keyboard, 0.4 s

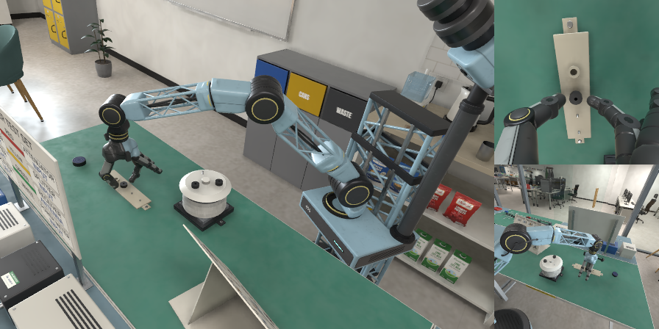R -353 789 959, 0 100 -1, 75 1 66, 38, tips 0 -32 175, 30 125 157, 0 29 178, -30 125 157. Base. Camera 826, 7 57 82, 99 -12 0

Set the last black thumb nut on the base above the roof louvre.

> d1 f6 x3 thumb 0 2 0 middle 0 -3 0
